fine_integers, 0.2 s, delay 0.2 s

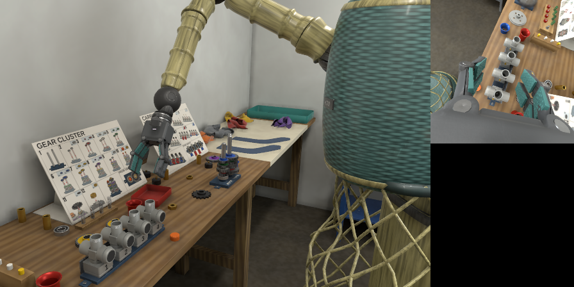R 705 -66 235, 25 55 -80, 90 -43 -1, 71. Base. Camera 604 923 601, -10 -96 -28, -100 9 2
70522,-6630,23478,-22748,-14249,-7587,7137,0,0,0

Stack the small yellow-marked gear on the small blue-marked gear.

75421,-10336,19233,-25946,-13224,-5056,7100,-3,0,-4
